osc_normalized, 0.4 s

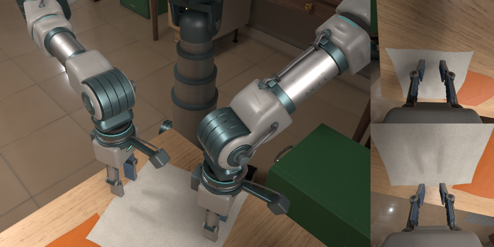R 530 109 813, 0 -1 -100, 100 1 0, 34. L 527 311 812, 0 0 -100, 100 1 0, 34. Base. Camera 848 418 1364, -65 -35 -68, -48 88 0

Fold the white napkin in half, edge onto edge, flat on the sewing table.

[-0.024, 0.034, -0.147, 0.000, 0.000, 0.000, 0.29, -0.027, 0.023, -0.142, 0.000, 0.000, 0.000, 0.29, 0.000, 0.000, 0.000]
